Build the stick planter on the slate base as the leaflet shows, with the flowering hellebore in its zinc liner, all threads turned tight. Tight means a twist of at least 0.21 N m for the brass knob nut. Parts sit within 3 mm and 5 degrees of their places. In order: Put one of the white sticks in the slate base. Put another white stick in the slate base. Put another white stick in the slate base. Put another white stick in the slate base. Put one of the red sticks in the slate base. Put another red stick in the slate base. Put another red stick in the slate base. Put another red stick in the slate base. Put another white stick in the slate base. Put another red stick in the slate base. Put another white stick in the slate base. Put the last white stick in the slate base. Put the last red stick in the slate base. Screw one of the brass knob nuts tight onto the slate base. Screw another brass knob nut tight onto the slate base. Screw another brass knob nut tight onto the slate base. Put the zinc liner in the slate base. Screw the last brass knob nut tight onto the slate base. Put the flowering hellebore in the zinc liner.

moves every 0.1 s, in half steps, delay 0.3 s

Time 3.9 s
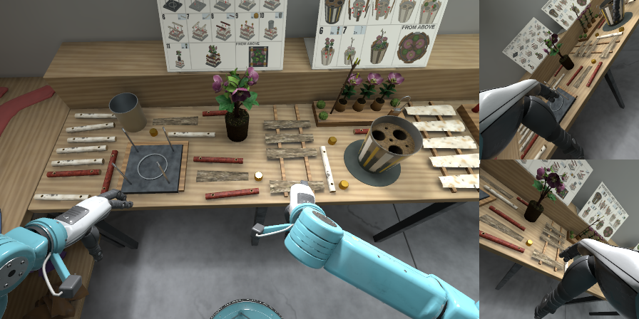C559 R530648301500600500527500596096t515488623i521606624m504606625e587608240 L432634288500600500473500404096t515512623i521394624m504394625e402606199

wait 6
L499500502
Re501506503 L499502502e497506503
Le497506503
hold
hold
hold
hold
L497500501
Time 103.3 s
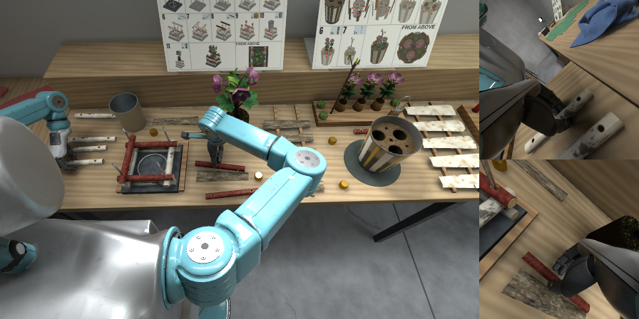C559 R477693363494588453511547587016t515531624i521562625m504562625e535631320 L347695364501600496494504600016t515468624i521438625m504438625e330624329

Rt500499500i500495500m500495500
Ri500499500m500495500
Rt500504499i500498499m500500499
Rt501509498i499496498m500501499
hold
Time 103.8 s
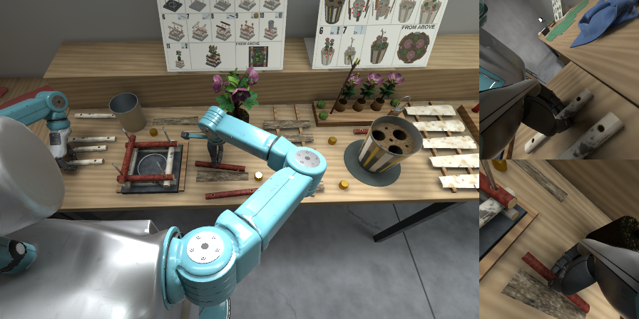C559 R477693363494588453511547587010t515531624i521556626m504556626e535631320 L347695364501600496494504600016t515468624i521438625m504438625e330624329

Rt501506499m500499500
R499502502502498501500
R499502504515496499500i500497499
R496500505528494497500t500504499m500499499
R496500507537494496500i500498500m500499500
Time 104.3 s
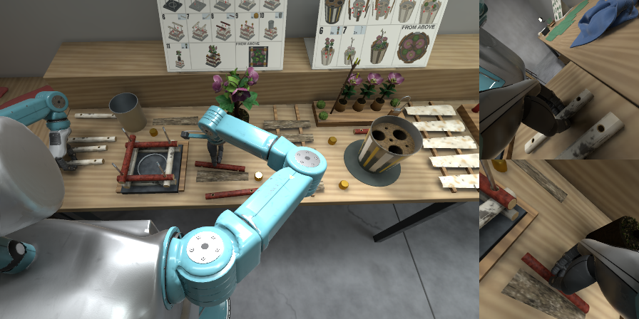C559 R477693364494588454511547588004t515536624i521554625m504556625e535631320 L347695364501600496494504600016t515468624i521438625m504438625e330624329

R496502507539494496500t501505499
R497506503539494496500e517504480 Lt501490497
R497510501530494498500t503506499i500498500m500498500
R497512501515498499500t503508498i500497499m500498499
R500516500504500499500t504510498i500497499m500497499
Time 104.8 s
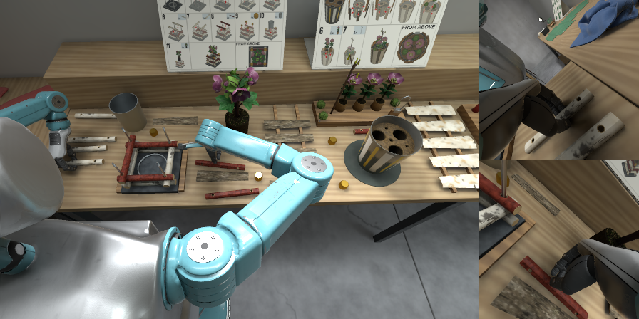C559 R476691366499599483507517598003t512535624i521551624m504555625e540631316 L347695363501600496494504600016t515469624i521438625m504438625e330625329

Rt504508498i500497499
Rt503504499i500495498m500498499
R498502499t502501500i500497499m500499500
R500500500t501495502i500502501m500501501 L500500500
R501494503t501499502i500500501m500498501
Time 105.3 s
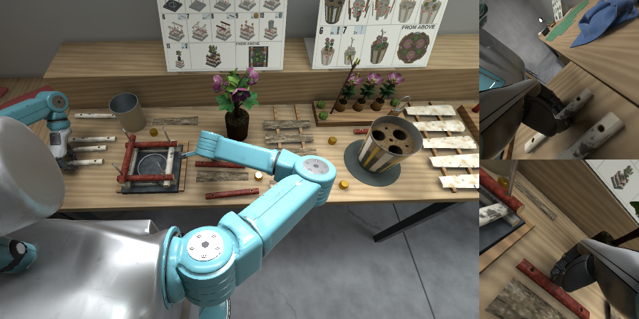C559 R476693367500599490506510599000t514542622i521551624m504552624e540632315 L347695364501600496494504600016t515468624i521437625m504437625e330625329

R501486503t501501502m500498501
R505480497509502499500t501504500
R509480492518504498500i500497499
R513484487524506498500t501508497i499494498m500498499
R514486484528506499500t501504498i499496498
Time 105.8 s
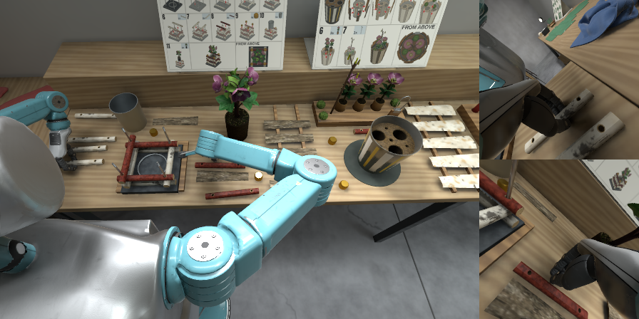C559 R476690367500600493506507600000t514541625i521552626m504551625e541632314 L347695364501600496494504600016t515468624i521437625m504437625e330624329

R514488484528506499500i499497499
R513490486526506498500t501503499i500497499
R510494491518504498500
R503498497507502498500
hold
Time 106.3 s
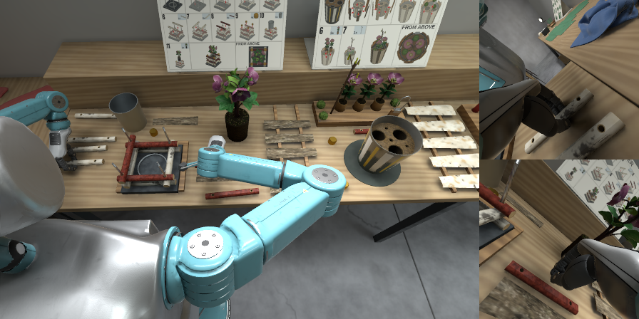C559 R480686364502599517512483598000t514541624i521551625m504550625e545633308 L347695363501600496494504600016t515468624i521437625m504437625e330625329

hold
hold
R502512494500488500500
R503522491500476500500
R503524492500482500500
R501520498
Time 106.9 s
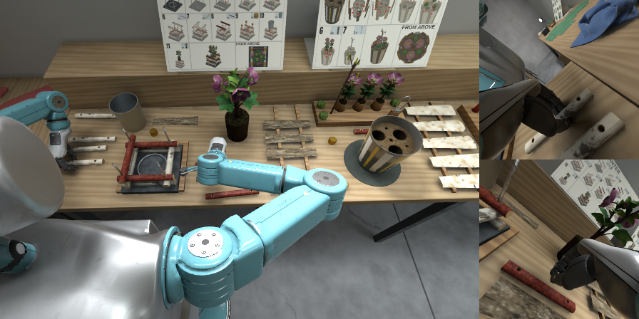C559 R480686364502598520512480597000t514541624i521551625m504550625e546633306 L347695364501600496494504600016t515468624i521437625m504437625e330624329

R499514502499498502500
R499508502
R501506503t502508498i499494498m501498499
R502506507t502512496i499492497m501497499
R501506511
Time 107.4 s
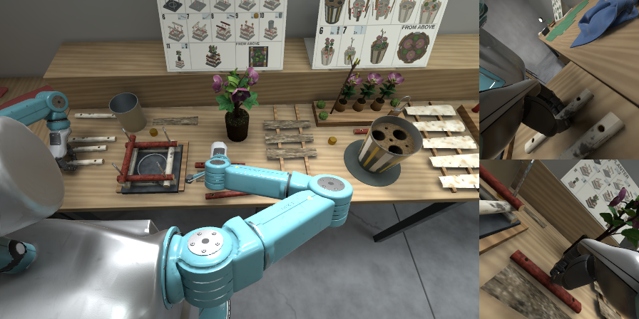C559 R481691363500598520501480598000t514541624i521551625m504550625e548633303 L347695363501600496494504600016t515468624i521437625m504437625e330624329

R501506511t502510496m500497498
R501506509t502509496i499493497m500497498
R501506509t501505498i500495498m500498499
R500506506t501500499i500498499m500499500
R500506506
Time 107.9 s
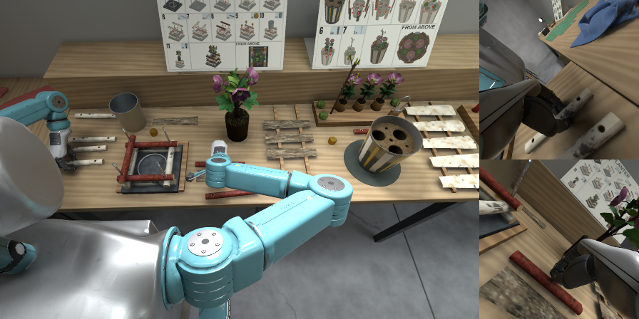C559 R481691365500598520501480598000t514544623i521551626m504550625e548633304 L347695363501600496494504600016t515468624i521437625m504437625e330625329

R500506506t501502499
R500504506t501506498i499494498m500497499
Rt501505498i500495498m500498499e498494506
Rt500501500i500498500m500499500
R500496500i500499500
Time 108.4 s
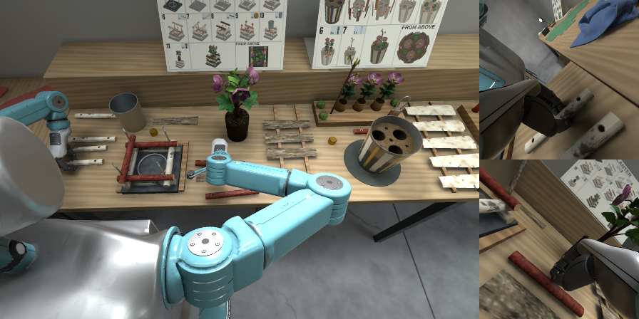C559 R481692367500598520501480598000t514543623i522551625m504550625e547634305 L347695364501600496494504600016t515468624i521437625m504437625e330625329

R500492500t500501500
R501484498
R501478496m500500499
R501478496
R499480496
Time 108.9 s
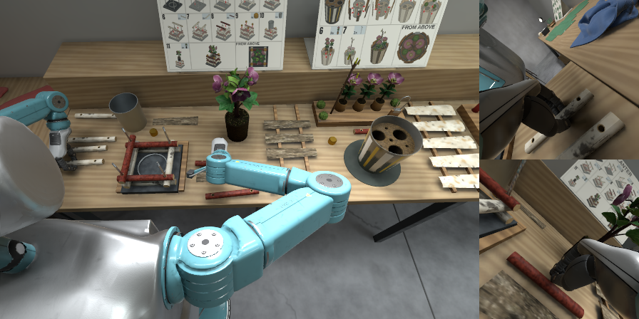C559 R481691367500598520501480598000t514541624i522550626m504549625e547632305 L347695364501600496494504600016t515468624i521437625m504437625e330624329

R499488497
hold
hold
hold
hold
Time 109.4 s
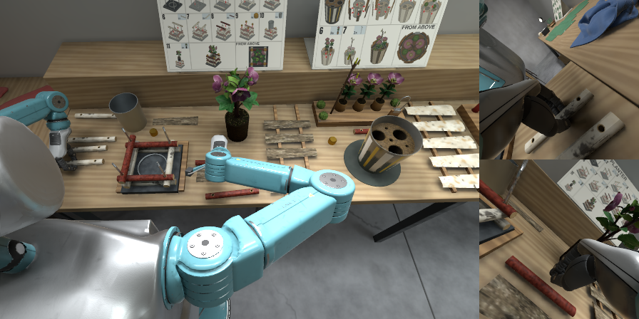C559 R481686366500598520501480598000t514541624i522550625m504550625e548631305 L347695364501600496494504600016t515468624i521437625m504437625e330624329

R501510496
R505520491501498498500
R504524493
R503518497
R500512500
R500508500
R501506504t501506497i499497498m500498499
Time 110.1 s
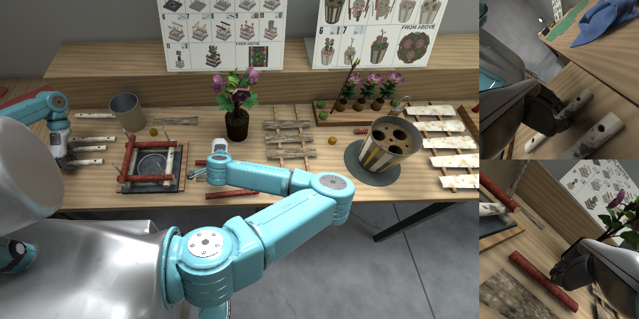C559 R482689365501598520500480598000t514541624i522550625m504550625e548632304 L347695363501600496494504600016t515468624i521437625m504437625e330624329

R501506509t502510496i499494497m501497498
R500506513i499495497
R501506511i500496498 Lt501491498m500505498
R501506509t501501499i500502500m500499500
R501506509t501500500i501502501m499500501
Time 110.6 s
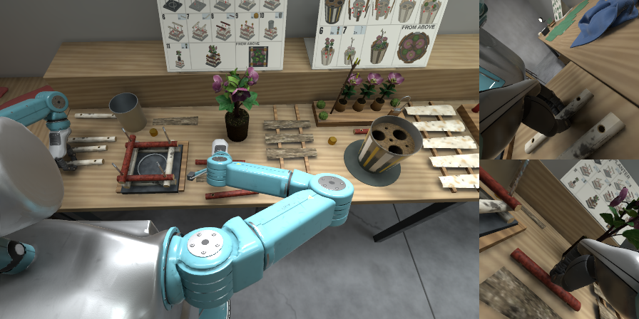C559 R481690366500598520500480598000t513542623i522548625m504549624e548633304 L347695363501600496494504600016t515468624i521437625m504437625e330624329

R501506511t500501499i500502500m499499500
R501508511t501506498i500498499m500497499
R501508509t501507497i499495497
R499504508
Rt500503499i500498499m500498499
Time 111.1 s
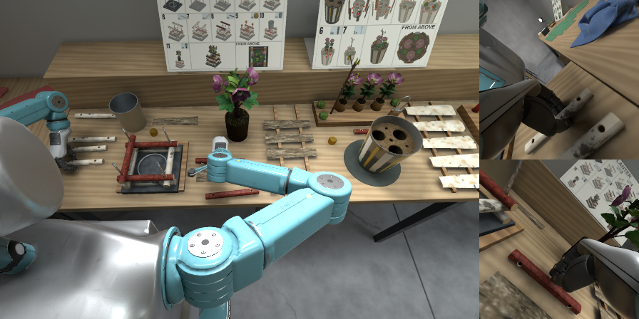C559 R482691369500598520500480598000t514543622i522550626m504550625e547633305 L347695363501600496494504600016t515468624i521437625m504438625e330624329

R499498502t500498501i500501501m500499500
R500494500
R500490500
R501486498
R501480496m500499499
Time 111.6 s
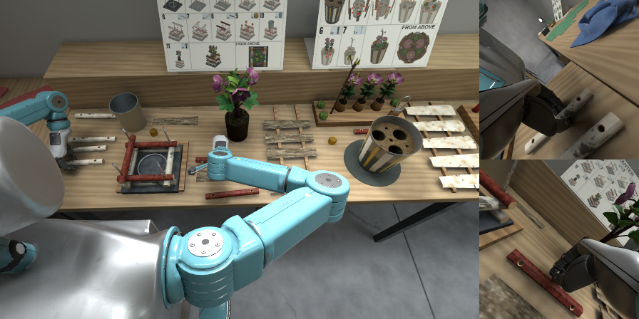C559 R482691370501598520500480598000t514542622i523551626m504550625e547633306 L347695364501600496494504600016t515469624i521437625m504438625e330624329

R501478496
R499480496
R499488497t499501500
R500496500i500499500
Ri499499499
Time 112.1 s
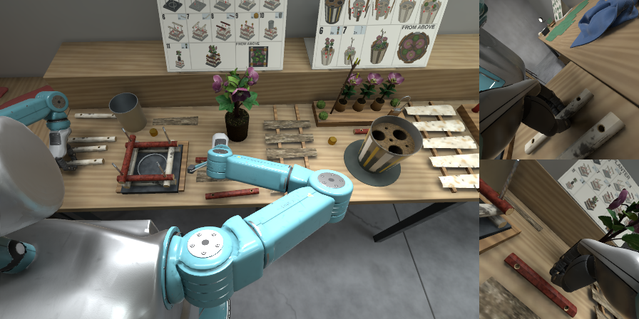C559 R482687369500598520500480598000t514542623i523551626m504549625e548631305 L347695364501600496494504600016t515469624i521437625m504438625e330624329

Ri499498499
hold
hold
R499512496e499498502
R499522489
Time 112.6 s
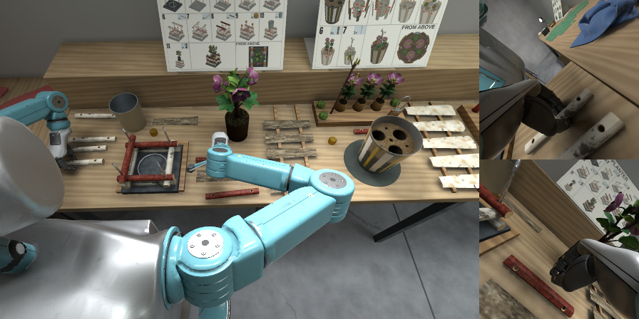C559 R482686369501598520500480598000t513542623i522551625m504550625e548631305 L347695364501600496494504600016t515469624i521437625m504438625e330624329

R499524491499500502500
R499520496
R500514500
R499508502 Lt500490497
R501506504t500503499i499497499
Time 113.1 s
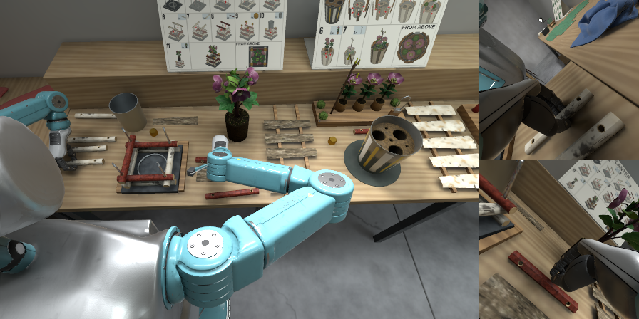C559 R481690367500598520500480598000t513542623i522551625m504550625e548632305 L347695363501600496494504600016t515469624i521437625m504438625e330624329

R502506507t500507498i499494498m501497499
R501506509t501508497i499492497m501496498
R501506509
R501506509i499493497m500496498
R501506509t500506498
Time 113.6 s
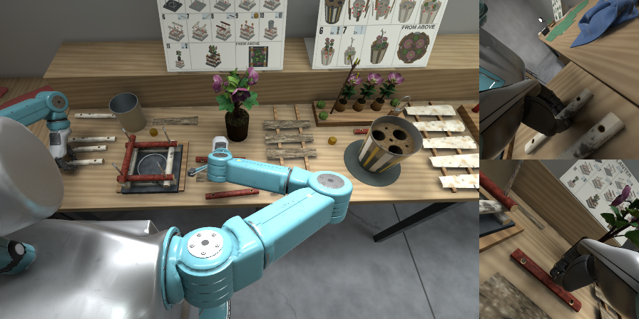C559 R481690368500598520500480598000t513544622i522550625m504550625e548632305 L347695363501600496494504600016t515469624i521437625m504438625e330624329

R501506509t499498500i500499499m499499499
R499506508t499497501i500499500
R499506508i500499500
R502504507t500502499i499496499m500498499
R501500504t499501500i499497499
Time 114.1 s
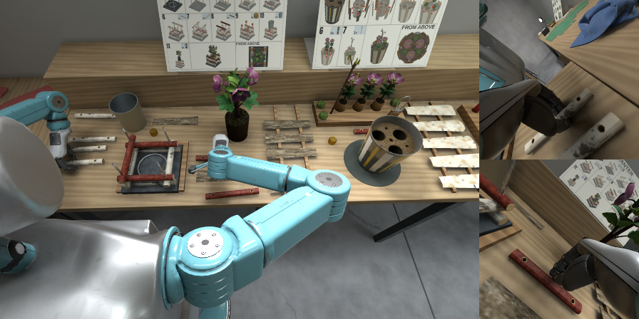C559 R481691371500598520500480598000t513545622i522550625m504551626e547632306 L347695363501600496494504600016t515468624i521437625m504438625e330624329

Ri499498499
R499494502t499499500i500499499m501499500
R500490500
R501484498i500499500
R501480496
